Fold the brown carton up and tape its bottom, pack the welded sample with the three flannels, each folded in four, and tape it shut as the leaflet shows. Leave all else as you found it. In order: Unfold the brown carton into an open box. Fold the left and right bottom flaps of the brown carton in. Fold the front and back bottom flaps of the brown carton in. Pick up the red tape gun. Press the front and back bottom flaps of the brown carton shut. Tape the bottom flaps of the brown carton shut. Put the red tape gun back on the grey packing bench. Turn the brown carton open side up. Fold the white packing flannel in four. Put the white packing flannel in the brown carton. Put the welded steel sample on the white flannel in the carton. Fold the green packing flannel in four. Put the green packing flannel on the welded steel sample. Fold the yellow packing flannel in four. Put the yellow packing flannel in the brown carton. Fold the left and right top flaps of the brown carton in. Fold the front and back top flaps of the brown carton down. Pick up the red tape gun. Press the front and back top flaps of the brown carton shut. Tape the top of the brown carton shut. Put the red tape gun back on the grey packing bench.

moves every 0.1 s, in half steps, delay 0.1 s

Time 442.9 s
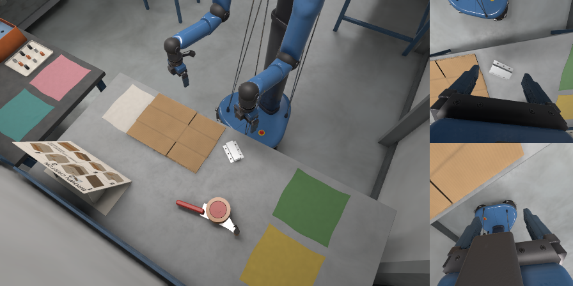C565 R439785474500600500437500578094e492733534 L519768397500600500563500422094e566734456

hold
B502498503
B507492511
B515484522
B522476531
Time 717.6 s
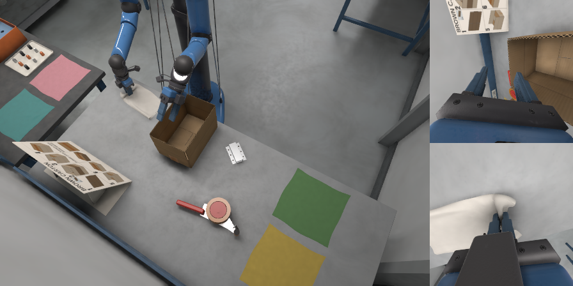C565 R362812474494600494427500568009e378736555 L435741387461565435554574540059e470736498

R503492499
R507486497502500501500
R509476494503500502500
R510470492
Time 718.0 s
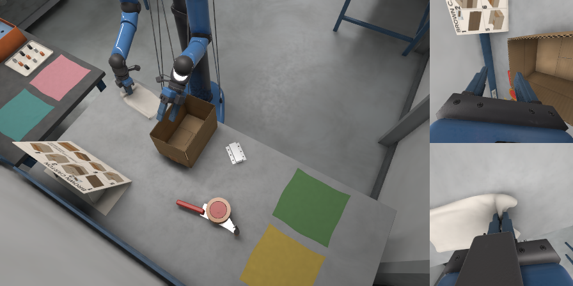C565 R362810474493600494427499568009e378736555 L435741387461565435554574540059e470736498

R512466491502500504500
R515468491504500505500
R517470487505498503500
R518472486505498503500
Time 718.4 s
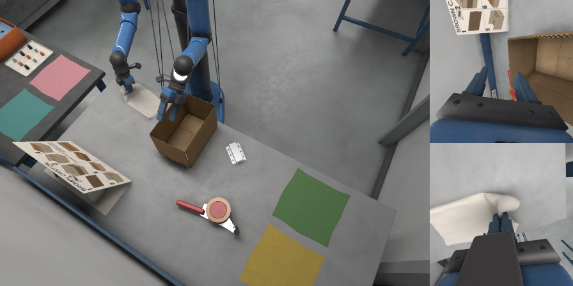C565 R365803472491599496427496568009e377736553 L435741387461565435554574540059e470736498

R521472485504498505500
R521474485506498506500
R522478483506498506500
R526482481506498506500
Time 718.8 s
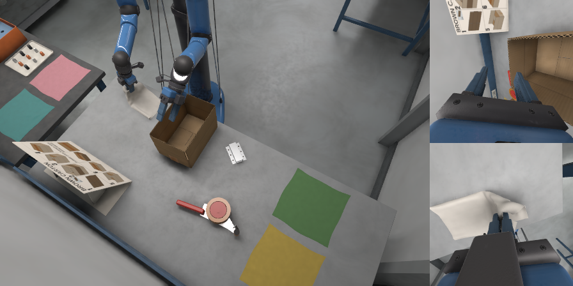C565 R370796468486599500426490566009e377736549 L435741387461565435554574540059e470736498

R526484481504498505500
R529486480504498505500
R526488481504498505500
R516494489503500502500
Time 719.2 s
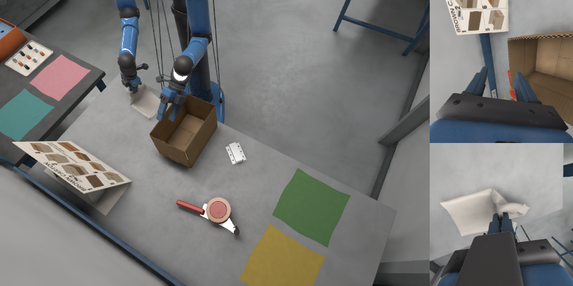C565 R376793464482598503425484564009e378736542 L435741387461565435554574540059e470736498

hold
R500500500
hold
hold
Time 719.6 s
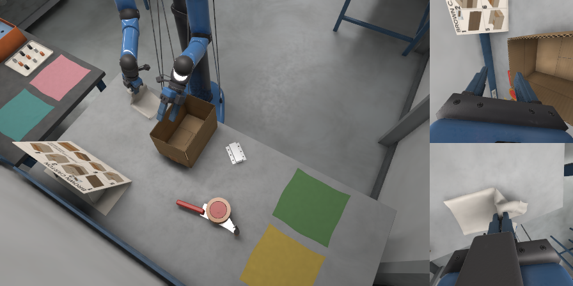C565 R378792463482598505425483564009e378736539 L435741387461565435554574540059e470736498

hold
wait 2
R494502501
R491504504
R485504505498500499500
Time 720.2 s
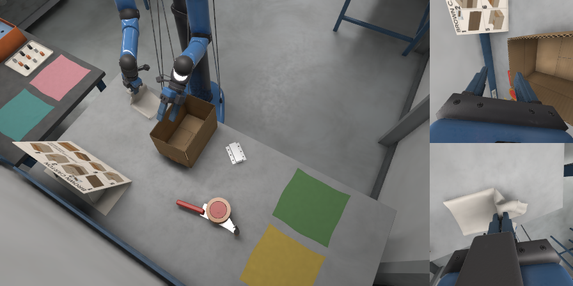C565 R377793463482598505425483564009e378736539 L435741387461565435554574540059e470736498

R480506506497500498500
R474508508496500495500
R471510508496500495500
R473512509497500498500
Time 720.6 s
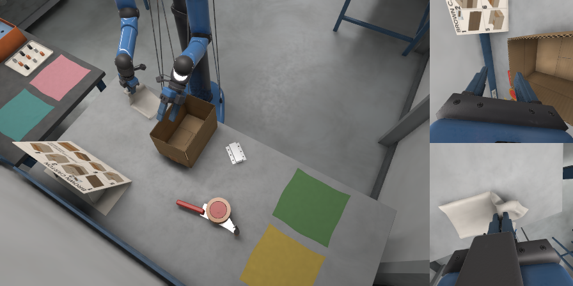C565 R372794464485599502425487565009e377736542 L435741387461565435554574540059e470736498

R473514509495500497500
R473514509496500495500
R475514510496500495500
R475516510496500495500
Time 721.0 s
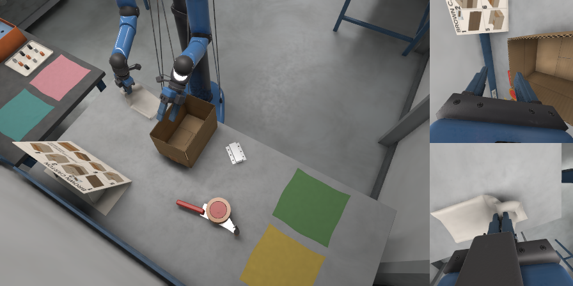C565 R366798466488599499425491565009e377736546 L435741387461565435554574540059e470736498

R477518511496500495500
R481520512495500497500
R484522514495500497500
R486524515496500495500
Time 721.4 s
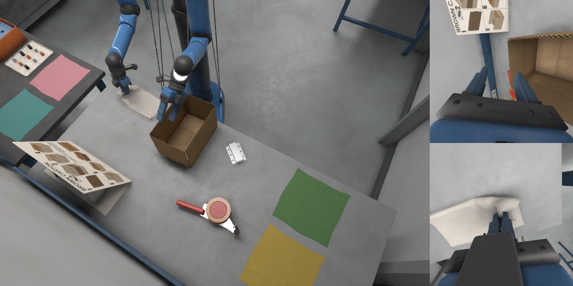C565 R361801468491600496424496565009e377736550 L435741387461565435554574540059e470736498

R489524514496500495500
R496524514497502498500
R502522513498502499500
R502516508500502500500
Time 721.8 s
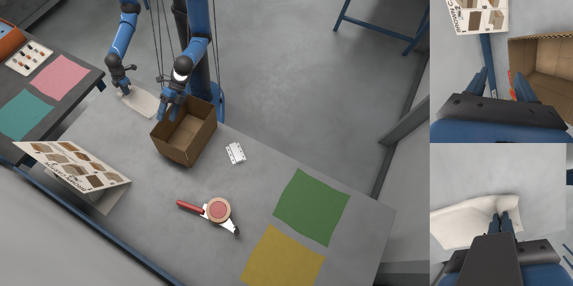C565 R359808472494600493425500566009e378736553 L435741387461565435554574540059e470736498

R501510506500502500500
R502504504
R501502503
hold
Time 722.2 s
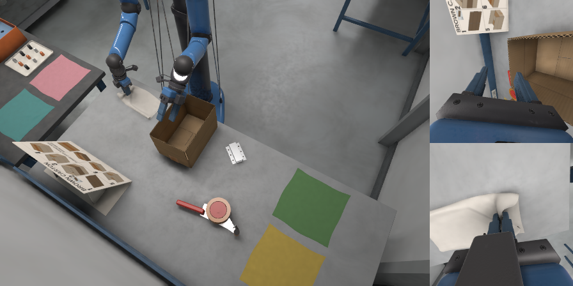C565 R360810473494600493425500567009e378736554 L435741387461565435554574540059e470736498

hold
R503502502502500497500
R506506506505500496500
R507508507505500496500
R507506507505500496500
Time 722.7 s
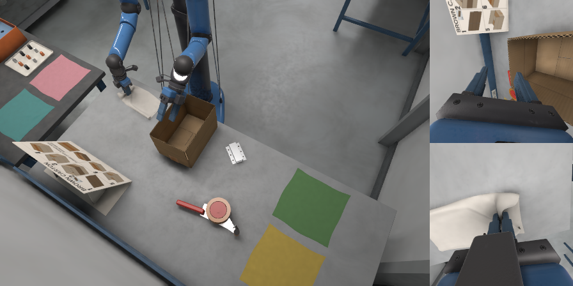C565 R360810474496600495425500567009e378736554 L435741387461565435554574540059e470736498

hold
R502500501
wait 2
R499500502500500500510
hold
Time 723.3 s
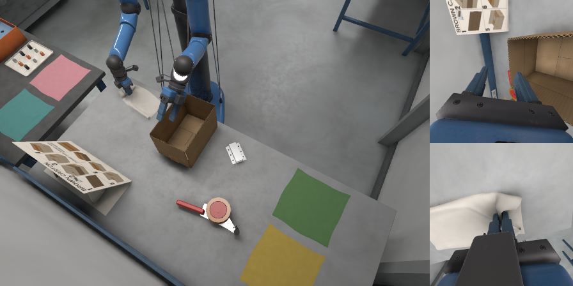C565 R361811475498600497425500567009e378736553 L435741387461565435554574540059e470736498

R497500501
R497500501500500500514
R499500502
R498500503500500500505
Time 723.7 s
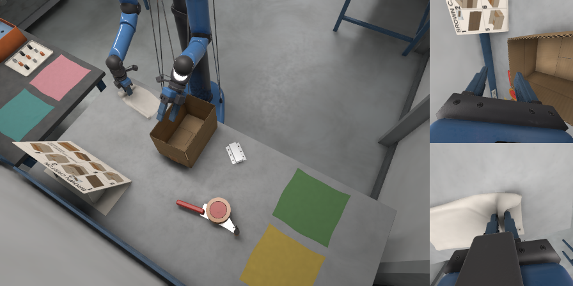C565 R361811475498600497425500567017e378736553 L435741387461565435554574540059e470736498

hold
R499498502500500500505
R499498502
R496500502500500500504
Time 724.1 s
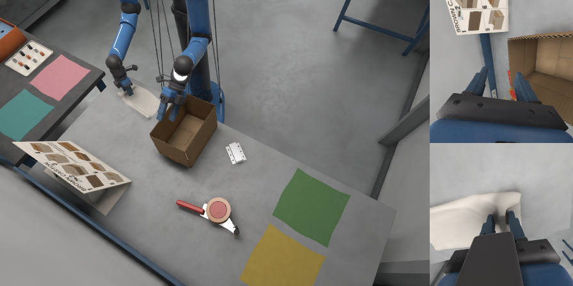C565 R361811475498600497425500567033e378736554 L435741387461565435554574540059e470736498

hold
R499500502500500500505
R498500503
hold
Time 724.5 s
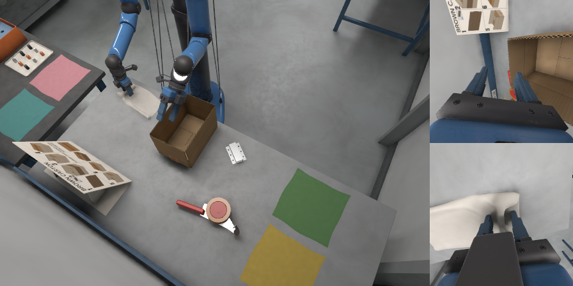C565 R360811476498600497425500567042e378736554 L435741387461565435554574540059e470736498

hold
hold
R501492503
R503486507
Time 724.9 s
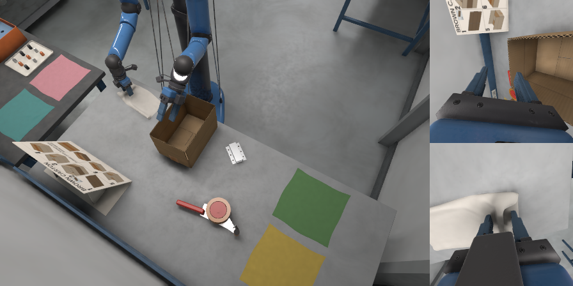C565 R360811476498600497425500567042e378736554 L435741387461565435554574540059e470736498

R508482510498498499500
R510482514492496497500
R514486516484492495500
R517494518477490491500
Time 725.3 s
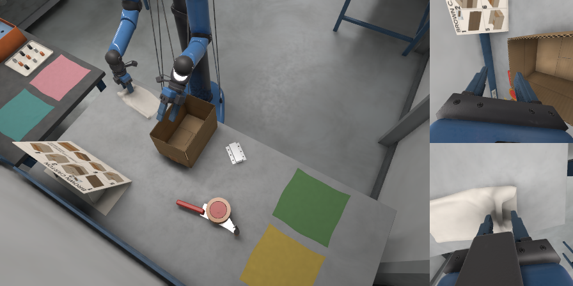C565 R362807478499600493424504565042e379736558 L435741387461565435554574540059e470736498

R514504516479490492500
R510510511483492494500
R506514506
R502514501
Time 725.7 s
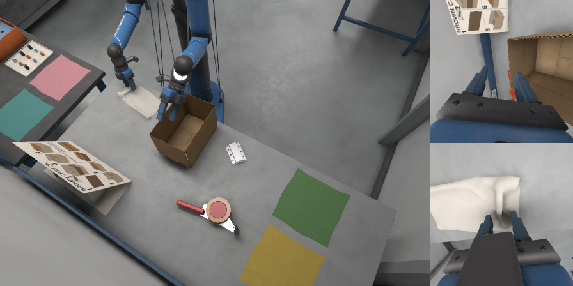C565 R364809482506598479420517558042e382734568 L435741388461565435554574540059e470736498

R500508500
R500502500
hold
R500500500
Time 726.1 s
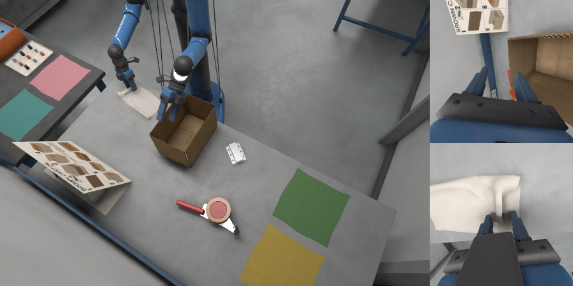C565 R364810481506598479420517558042e382734569 L435741387461565435554574540059e470736498

hold
R501500503
R500500507
R501502510
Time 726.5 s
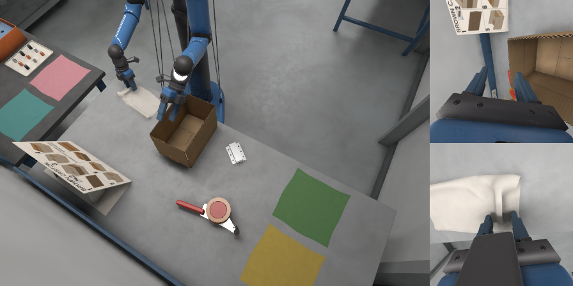C565 R365810482506598479420517558042e382734569 L435741387461565435554574540059e470736498

R500500512
R500500514
R500500514
R501500510
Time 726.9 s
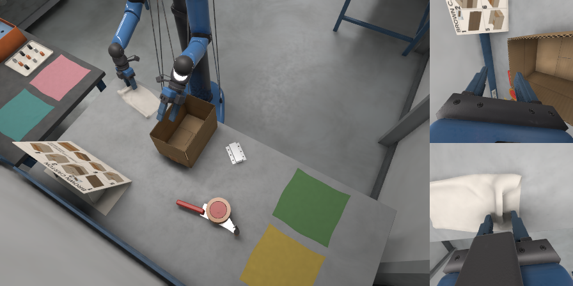C565 R365810484506598479420517558042e383733571 L435741387461565435554574540059e470736498

R500500507
hold
hold
hold
R501496503 L490502508504500498500
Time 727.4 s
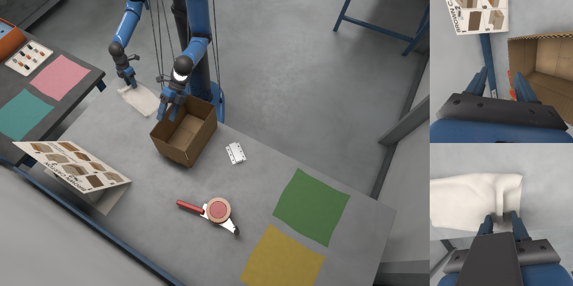C565 R365810486506598479420517558042e384733572 L435741387461565435554574540059e470736498

R501492503 L477506519507500497500
R500486504 L462510531510500495500
R499482506500500500497 L451514540514500492497
R497484505496500502500 L442516549517502492500
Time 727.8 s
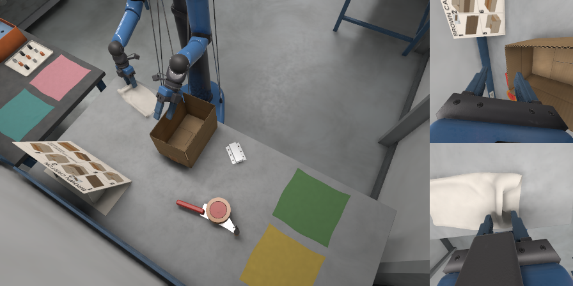C565 R365809486506598479420517558042e384733573 L430743391462569438556570544059e470736498

R497488505494502506500 L435518556520502491500
R497492505496504507500 L431518558522502490500
R497498505496502507500 L432518557522502490496
R498500503493502507500 L432520557522502490500
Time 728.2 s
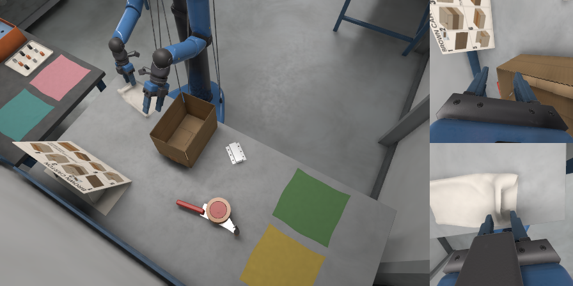C565 R364806488502597476421516559039e385732577 L416747403468579449561559553056e470736495

R498498503493504507500 L431522558521502492500
R498498503493504507500 L431524558521502492500
R498500503493504507497 L434526558521502492497
R497500505493504507500 L436532557520502491500
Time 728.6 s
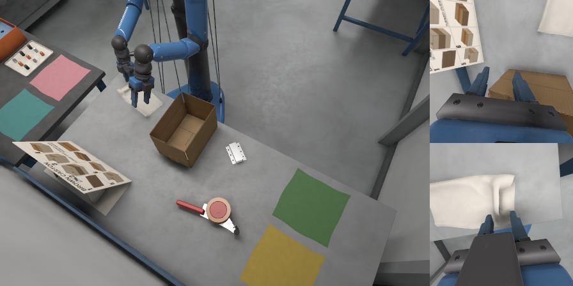C565 R363806488496596471421515560039e385730581 L401752416473589462565545561052e465736490

R497500505495502508500 L439536556520502491500
R498498503495502508500 L441538557520502491500
R497498505493504507500 L442540556520502491497
R497500505493504507500 L442542556519502493500
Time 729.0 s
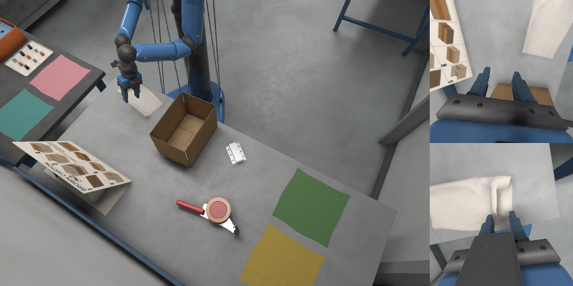C565 R363806489489594467422512561036e383729584 L387760429480595476569531566049e458735486

R498498503493504507500 L442544556519502493500
R497498505493502507500 L444544557519502493500
R497500505493502507497 L445542555519502493497
R497500505495504508500 L444542557519502493500
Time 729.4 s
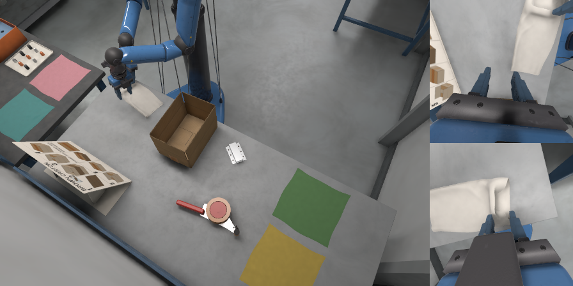C565 R362805490484591463423511562036e382727588 L375768440486598489571518568046e450733483

R497498505495504508500 L442542556519500493500
R499498506496504507500 L443544554519500493500
R499500506494504506500 L445544555518502494497
R498500503493504507500 L451548557515502495500
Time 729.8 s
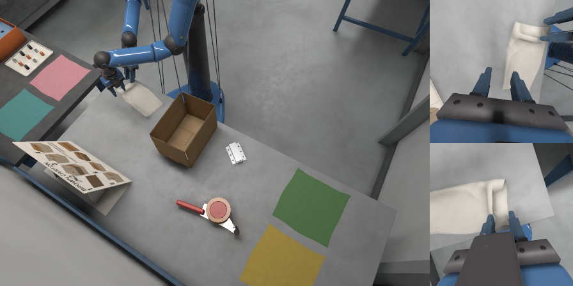C565 R362805492477588460424509564033e379726591 L361780454493600504572502569043e439730481

R497498505495504508500 L457552558512500496500
R497498505495502508500 L465558556509500496500
R497500505493502507500 L473560554508500498497
R500506504495502504500 L478556550
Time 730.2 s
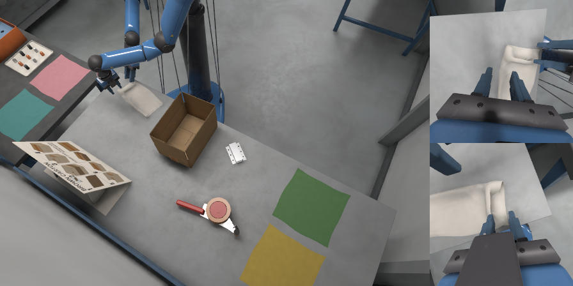C565 R361805493470585456425508566033e375725592 L351792467498599514573492568040e429726481

R501512503498502503500 L483550543503500502500
R500512500 L487538532503500499500
R500510500 L490526520
L495512508
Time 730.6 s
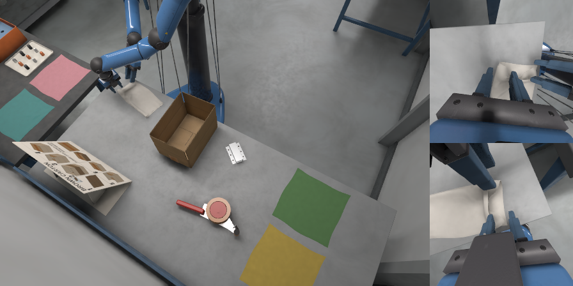C565 R361807493467583454426507567033e372725592 L347803476499599517572489568037e423723483

hold
L500498500
hold
R500500500
hold
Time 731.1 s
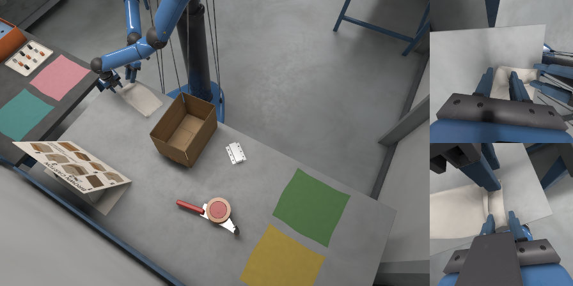C565 R361808493467583454426507567033e372725592 L347804478499599517572489568037e422722483

L502502501
R499502497 L502506504
L504512505502502501505
R498502496 L504516505
R498504496 L502520504500500500500
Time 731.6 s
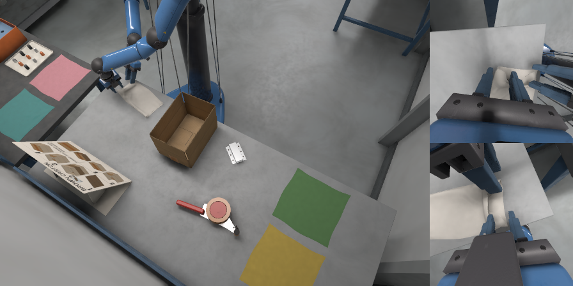C565 R361808493467583455426507567033e373726592 L347806478499598518573489568037e422722484

R499506497 L501520503
R500506500 L502518501
R500504500 L502514501
R500502500 L500508500
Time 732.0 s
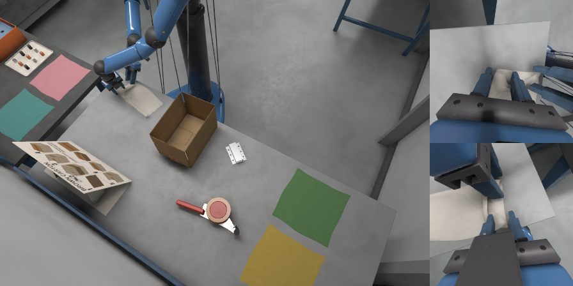C565 R360809492467583455426507567033e373726591 L348810479499598518573489568042e421721483

hold
hold
L500502500
R500502500
L500504500
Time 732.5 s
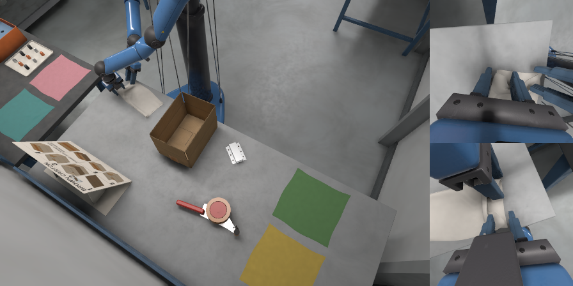C565 R360810492467583454426507567033e373726591 L348811479498598517573489568042e420721483

hold
R499502497
hold
R498500499500500500494 L500506500500500500495
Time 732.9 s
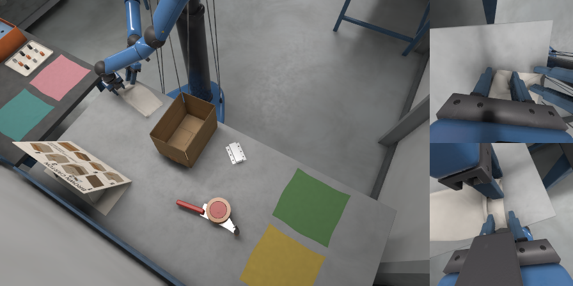C565 R360810492467583454426507567033e373726590 L347811479498598517573489568042e420721483

R501500498498500499500 L500504500
R502502497498500499491 L500504500501500498489
R502502497499500497500
R502502497498500496490 L500504500502500501483
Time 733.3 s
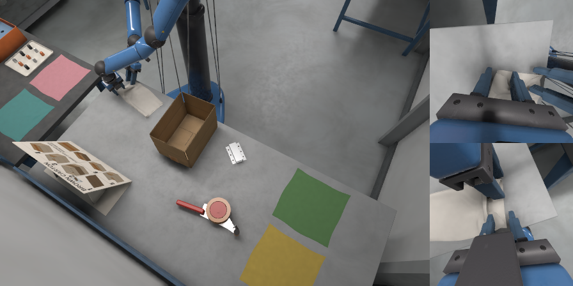C565 R361810492467582454426508567033e373726590 L347812479498599517573490568042e420721483

R501502498497500498494
R502502497498500499494 L503502502501500498490
R502502497499500497500 L503504502501500498490
R502502497498500496497 L501504503500500500497
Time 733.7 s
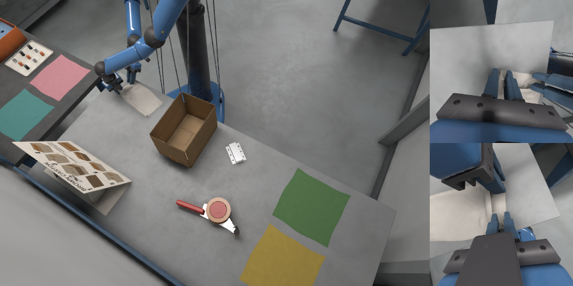C565 R361810491469582452426510566015e373726590 L347812479498598517573489568015e420721483

R504502498496500495500
R501502498496500495494 L502504501501500498494
R500502500498500496494 L502504501501500498494
R500504500 L502502501500500500495
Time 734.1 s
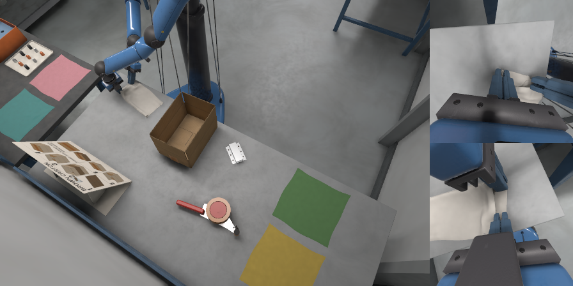C565 R362810490472582450426515566004e375726591 L347812479499599517573489568003e419720483

hold
L501504503
hold
hold
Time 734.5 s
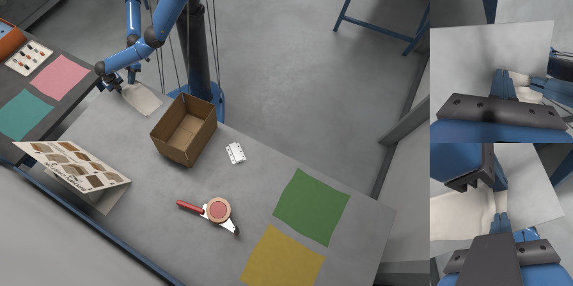C565 R362810490472582450426515566004e375726591 L347812479499599517572490568003e419721483

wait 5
L500502500
L500504500
hold
hold
R498504499
hold
hold
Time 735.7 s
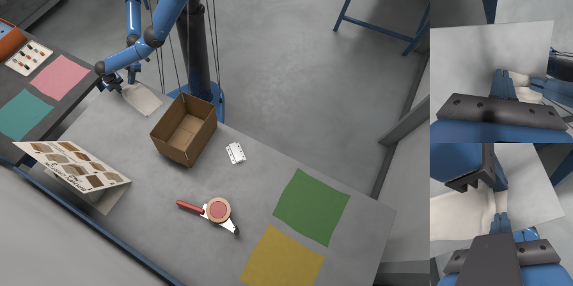C565 R362810490472582450426515566004e375726591 L347812479499599517573489568003e419721483

L500502500
hold
L500504500
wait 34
R501500498502500501500 L501498498502500501500
R502494497 L504490498
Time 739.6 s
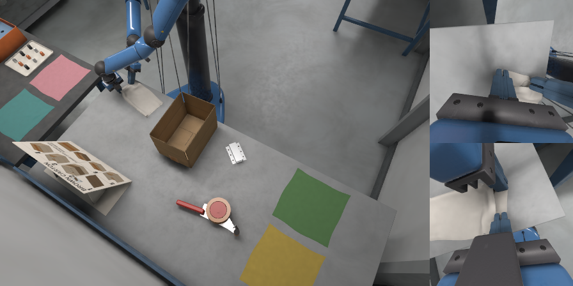C565 R362810490472582450426516566004e375726591 L347812479499599517572489568003e419721483

R504484493 L506482494503500502500
R509474494502500501500 L507474493505500503500
R511468493 L510468492505500503500
R511466490503498499500 L512466491503502502500
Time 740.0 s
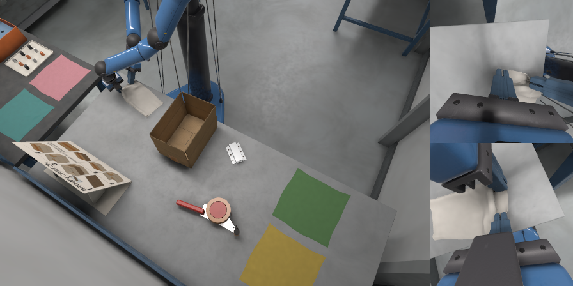C565 R363807489472582451426514566003e373726591 L348808478497598519573489568003e424723483

R512466489 L512466489505500503500
R514468485502500501500 L513466487505500503500
R517470484503500502500 L514468485505500503500
R518470483 L515470483505498503500
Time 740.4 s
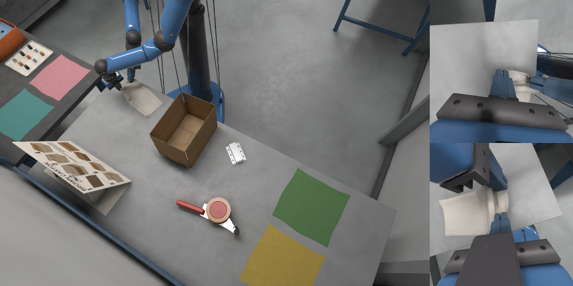C565 R365799487472583452426513566003e371726590 L351801476494597523573489567003e430727483

R520472482503500499500 L518472483506498501500
R520474482503500499500 L519472481506500501500
R522476480503500502500 L522476480505500503500
R523478479503500502500 L523478479505498503500
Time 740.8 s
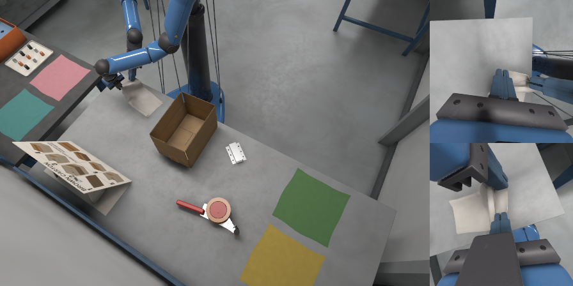C565 R370793483472584454426512566003e368728586 L355794471492596527573487567003e435729482

R525480478504498500500 L523478479505498503500
R525484478 L524482477505500503500
R526486476503500502500 L525486475505500503500
R525490478505500503500 L524488477505498503500
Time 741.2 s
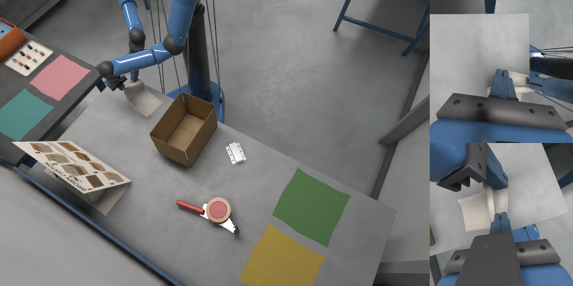C565 R375789478471585455425509566003e367730580 L360789467489595530573487567003e440730481

R516494486 L516494486
L505498496502500501500
hold
hold
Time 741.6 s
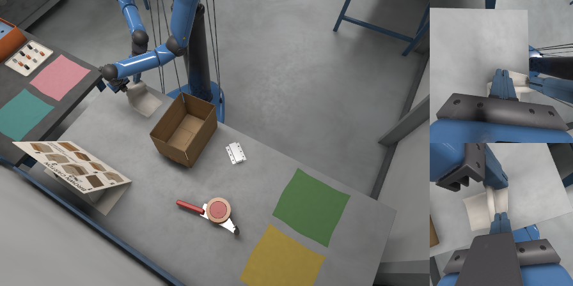C565 R379787475470585457425507566003e367732574 L364788463487594533572486568003e443731480

hold
hold
hold
R505500496500498500500 L502500497
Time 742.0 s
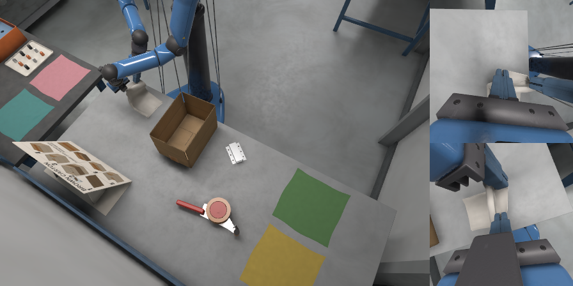C565 R379787475470585457425507566003e367732574 L364788464487594533572486568003e443731480

R509500494501496498500 L507500493503500499500
R514502490504494498500 L512500489506498501500
R516502486506492499500 L516500486507498504500
R519500484506490499500 L520500482507498504500
